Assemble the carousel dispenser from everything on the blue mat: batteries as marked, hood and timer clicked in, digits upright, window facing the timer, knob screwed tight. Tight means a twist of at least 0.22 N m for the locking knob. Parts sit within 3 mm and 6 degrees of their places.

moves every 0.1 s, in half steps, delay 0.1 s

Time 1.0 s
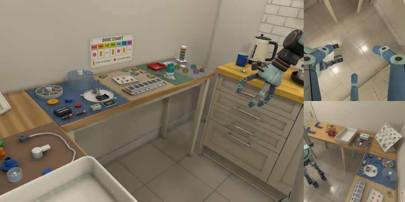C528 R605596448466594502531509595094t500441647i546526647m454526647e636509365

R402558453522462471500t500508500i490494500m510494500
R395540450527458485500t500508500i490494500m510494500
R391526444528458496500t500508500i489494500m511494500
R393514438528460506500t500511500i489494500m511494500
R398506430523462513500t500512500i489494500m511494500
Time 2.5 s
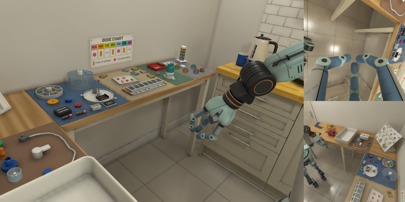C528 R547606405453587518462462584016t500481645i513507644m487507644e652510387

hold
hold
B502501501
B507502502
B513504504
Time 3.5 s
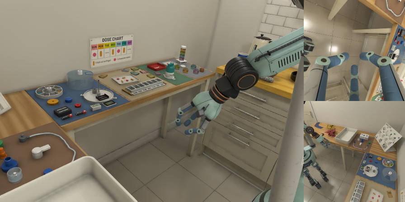C528 R537607413453586517459462583029t500477647i519511647m481511647e643510397

B549515516
B554517517
B558519518
B560520518
B563520519
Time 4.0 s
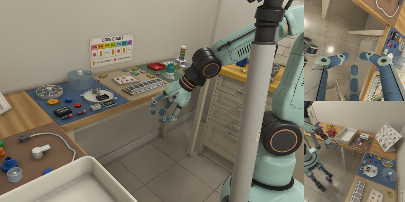C528 R511607431452587513454462580029t500477647i519511647m481511647e617510424

B566521521
B567522521
R500500500 B567522521
B569522521
B569522521
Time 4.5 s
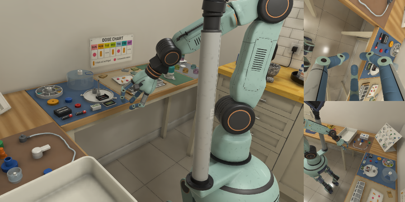C528 R485607447451586510448462576029t500477647i520511647m481511647e594510445

B567522521
B564521520
B561520519
B560519519
B556518518
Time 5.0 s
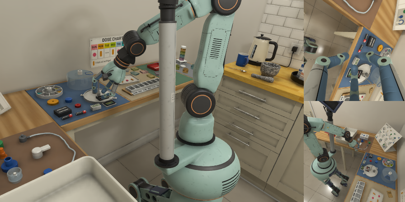C528 R454607463450587506442462572029t500477647i520511647m481511647e563510469

B551517516
B547515514
B541513513
B536511511
B530509509
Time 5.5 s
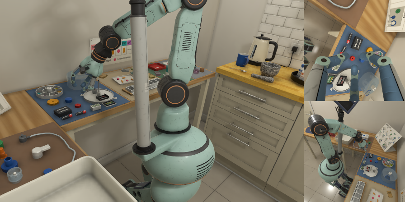C528 R431607472450587503438462569029t500477647i520511647m481511647e539510486

B524507507
B518506506
B511504504
hold
hold
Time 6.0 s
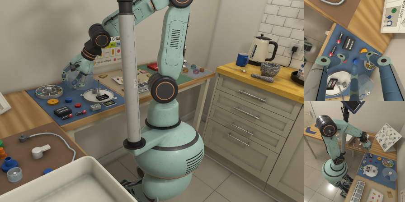C528 R422607476450587502437462567029t500477647i520511647m481511647e527510492

hold
hold
hold
hold
hold
R498498498
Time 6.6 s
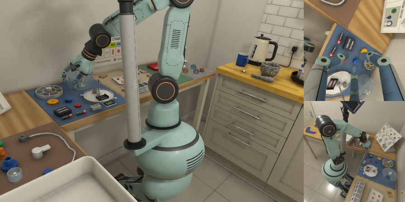C528 R423607476450587502437462567029t500477647i520511647m481511647e528510492

R494502496500500498500
R489530489501500488500
R481560483499500474500
R475582481498498456500
R473594480497498444500
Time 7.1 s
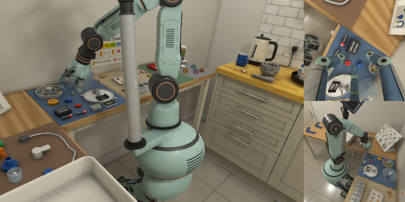C528 R420615473462593502432471567029t500477647i520511647m481511647e517510491

R475592481497498446500
R481580481498498458500
R489556489499498476500
R494536496
R498518498500500498500
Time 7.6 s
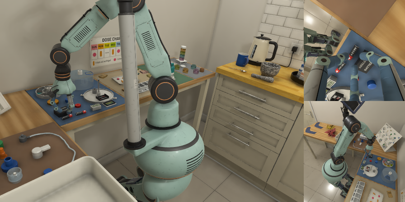C528 R416636469500600500425500566029t500477647i520511647m481511647e482518485

hold
hold
hold
R502514500
R502526500500498502500
R502524500
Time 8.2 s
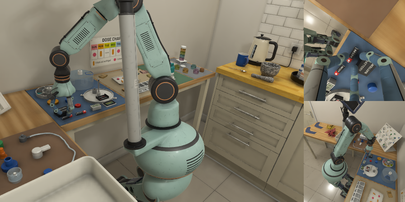C528 R416640468500600500425500566029t500477647i520511647m481511647e478520484

R500516500
hold
hold
hold
Rt500509500i494497500m506497500
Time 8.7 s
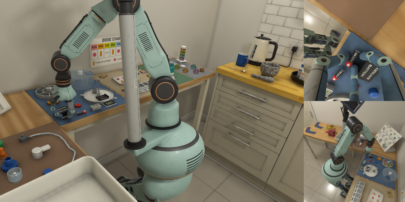C528 R416642468499600500424499566029t500477647i520511647m480511647e477520484

Rt500510499
Rt500510499i494497500m506497500
Rt500512497i496497500m504497500
Rt500512497i495495499m505495499
R500502500t500512497i494492498m506493498
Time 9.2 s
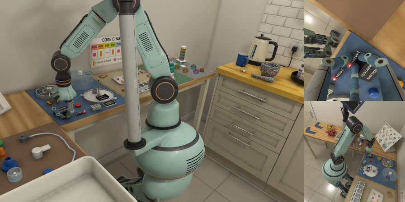C528 R416642468499600500424499565018t500486647i515511648m485511648e477520484

Rt500513496i493489496m507490496
Rt500513495i494488495m507488495
Ri495487495m505487495
Ri496487495
hold
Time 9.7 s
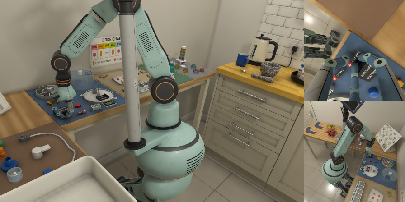C528 R416642468499600500424499565016t500487649i514510648m486509648e477520484

hold
R502484504
R508466508
R523462527502502500500
R542468546502504502500
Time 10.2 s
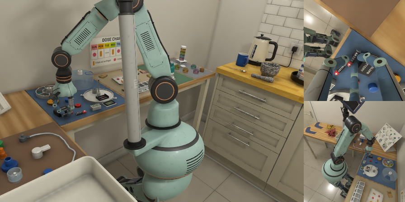C528 R417638470499600500424499566015t500486649i514508647m486508647e480518485

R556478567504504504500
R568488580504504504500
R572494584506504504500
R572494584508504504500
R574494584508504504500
